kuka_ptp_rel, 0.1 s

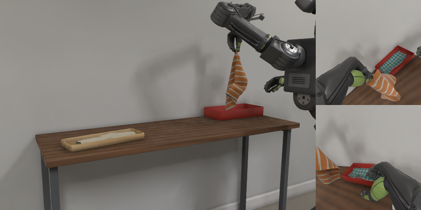R joints 46 76 -63 129 49 -22 83, 430 -148 188, 9 76 -64, 99 0 13, 45, tips 15 17 124, 21 77 126, 4 77 125, -13 78 121, -27 79 110. L joints 137 40 -101 109 98 -78 60, 442 111 424, 0 0 -100, -99 16 0, 0, tips 11 -46 124, 20 -47 125, 2 -50 127, -12 -47 122, -27 -49 109. Torso joints 405. Base. Camera -851 1285 376, 88 -45 -16, -46 -89 0

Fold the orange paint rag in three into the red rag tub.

R: GRIP(45.2)
L: PTP_REL {A1 0.01, A2 -0.21, A3 0.07, A4 -0.01, A5 0.03, A6 -0.03, A7 0.20}
L: GRIP(0.1)
